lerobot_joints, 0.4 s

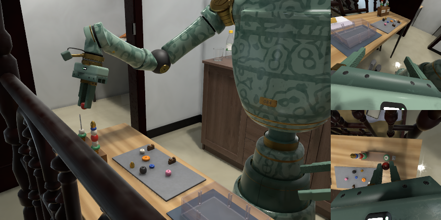R joints 46 31 -9 83 78 -122 -141, 589 -385 186, 35 5 -94, 14 -99 0, 20. L joints -12 46 -10 106 128 -58 106, 355 212 75, 32 -87 -37, -94 -34 -2, 110. Torso joints 353. Base. Camera 1014 400 497, -66 -66 -36, -71 71 -1
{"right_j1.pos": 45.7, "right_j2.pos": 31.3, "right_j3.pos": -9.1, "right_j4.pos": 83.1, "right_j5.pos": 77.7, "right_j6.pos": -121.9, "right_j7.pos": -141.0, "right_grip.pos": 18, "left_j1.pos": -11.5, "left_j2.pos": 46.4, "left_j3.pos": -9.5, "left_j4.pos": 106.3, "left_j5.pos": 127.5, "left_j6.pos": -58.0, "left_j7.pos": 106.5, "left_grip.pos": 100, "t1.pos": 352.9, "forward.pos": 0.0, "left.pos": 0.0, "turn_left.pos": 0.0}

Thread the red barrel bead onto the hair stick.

{"right_j1.pos": 47.3, "right_j2.pos": 30.5, "right_j3.pos": -10.0, "right_j4.pos": 80.6, "right_j5.pos": 76.0, "right_j6.pos": -120.4, "right_j7.pos": -142.6, "right_grip.pos": 0, "left_j1.pos": -11.5, "left_j2.pos": 46.4, "left_j3.pos": -9.6, "left_j4.pos": 106.2, "left_j5.pos": 127.6, "left_j6.pos": -58.0, "left_j7.pos": 106.5, "left_grip.pos": 100, "t1.pos": 352.9, "forward.pos": 0.0, "left.pos": 0.1, "turn_left.pos": 0.0}
